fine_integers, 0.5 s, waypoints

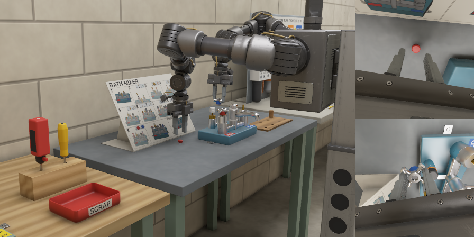R 506 -174 968, -1 12 -99, -99 -11 0, 31. L 536 123 875, 1 0 -100, -24 -97 0, 39. Base. Camera -346 1535 1304, 52 -82 -22, -84 -54 1
50564,-17369,96773,-22814,20329,1315,3060,53562,12280,87511,31167,-3732,124,3937,0,0,0

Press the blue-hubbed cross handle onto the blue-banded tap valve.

42400,-17219,99667,-26313,15995,1538,2079,53532,12300,87551,31151,-3589,104,3937,-14,0,1
